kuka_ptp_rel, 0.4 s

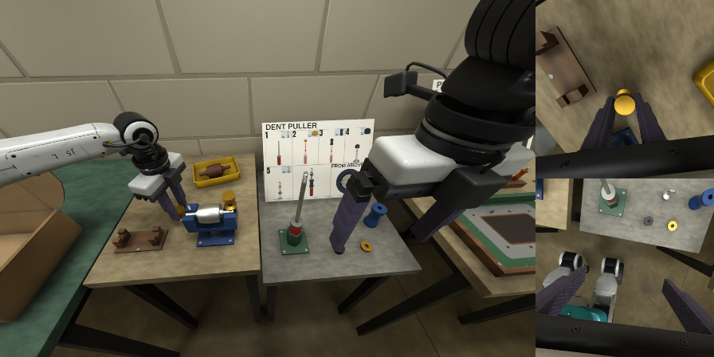R joints 117 56 -83 134 -59 100 -99, 280 -200 214, 0 0 -100, 0 -100 0, 128. L joints 91 39 -97 89 -89 83 -61, 511 207 35, 0 0 -100, 93 -36 0, 31. Torso joints 319. Base. Camera 152 -10 474, 73 -9 -68, -12 -99 0

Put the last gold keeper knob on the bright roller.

R: PTP_REL {A1 0.02, A2 0.02, A3 0.02, A4 0.06, A5 0.02, A6 -0.01, A7 0.04}
L: PTP_REL {A1 3.90, A2 -0.10, A3 2.23, A4 0.52, A5 2.75, A6 5.00, A7 37.18}
L: GRIP(18.2)
